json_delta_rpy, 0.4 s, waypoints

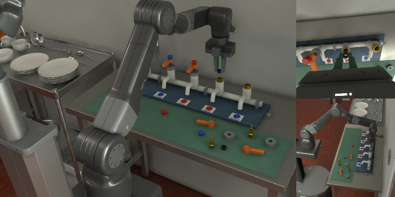R 733 -60 147, 0 0 -100, 0 -100 0, 17. Base. Camera -482 -611 894, 66 51 -55, 56 -82 -9

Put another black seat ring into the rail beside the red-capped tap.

{"arm": {"position": {"x": -0.2, "y": -0.9, "z": -20.3}, "grip": 0.06}, "base": {"forward": 0.1, "left": 0.0, "turn_left": 0.0}}
